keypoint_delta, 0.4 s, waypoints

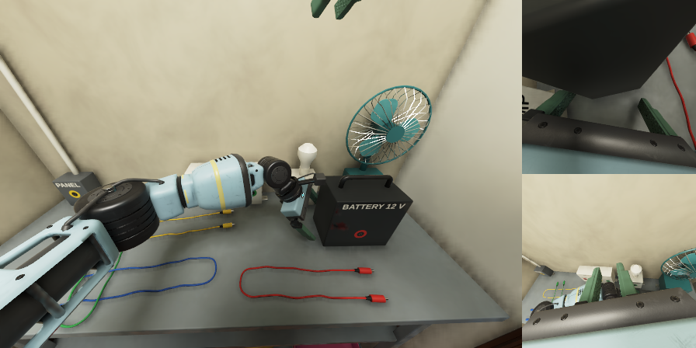R 95 -64 321, -27 52 81, 95 0 31, 28. L 158 393 363, 62 79 0, -35 28 -90, 110. Base. Camera 1291, 0 55 84, 100 0 0

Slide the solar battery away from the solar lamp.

R500499498501500500501500500 L467489506495500496505500492 B500500500
